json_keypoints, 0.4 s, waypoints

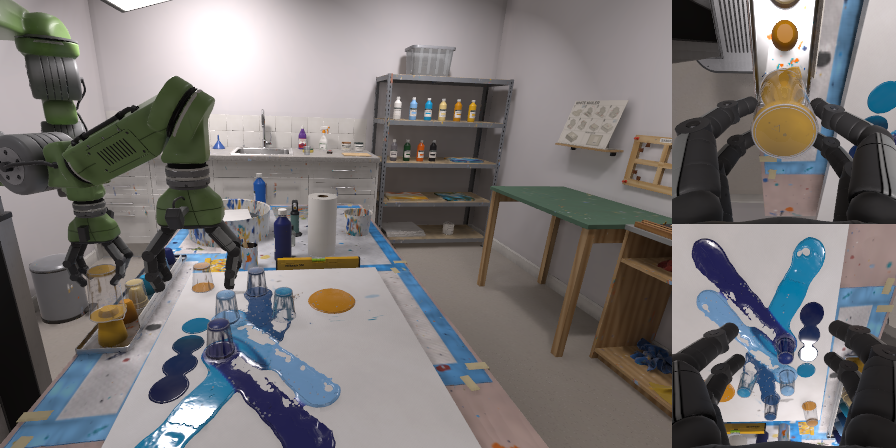R 560 -426 292, 0 0 -100, -100 0 0, 87, tips 19 -52 146, 18 52 146, -18 51 147, -18 -51 147. L 288 -156 170, 0 0 -100, 100 -1 0, 49, tips 19 32 146, 18 -33 146, -18 -31 146, -18 31 146. Base. Camera 695 -978 559, 15 94 -31, 99 -14 3
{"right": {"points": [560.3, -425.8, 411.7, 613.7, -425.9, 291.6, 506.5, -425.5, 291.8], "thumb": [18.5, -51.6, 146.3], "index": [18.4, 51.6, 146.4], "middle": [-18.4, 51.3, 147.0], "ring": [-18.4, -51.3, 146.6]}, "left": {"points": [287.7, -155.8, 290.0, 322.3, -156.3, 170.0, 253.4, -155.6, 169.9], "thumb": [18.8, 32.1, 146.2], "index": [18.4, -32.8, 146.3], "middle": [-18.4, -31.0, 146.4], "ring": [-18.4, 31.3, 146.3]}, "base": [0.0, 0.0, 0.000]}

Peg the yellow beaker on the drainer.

{"right": {"points": [560.0, -425.9, 411.8, 613.7, -425.6, 291.8, 506.4, -426.2, 291.8], "thumb": [18.5, -51.8, 146.3], "index": [18.4, 51.8, 146.2], "middle": [-18.4, 51.6, 146.9], "ring": [-18.4, -51.5, 146.6]}, "left": {"points": [287.3, -157.0, 238.7, 314.7, -156.7, 118.7, 259.8, -156.1, 118.7], "thumb": [18.6, 24.3, 144.4], "index": [18.4, -20.1, 143.7], "middle": [-18.4, -18.6, 143.9], "ring": [-18.4, 18.2, 143.7]}, "base": [-0.1, 0.0, 0.000]}
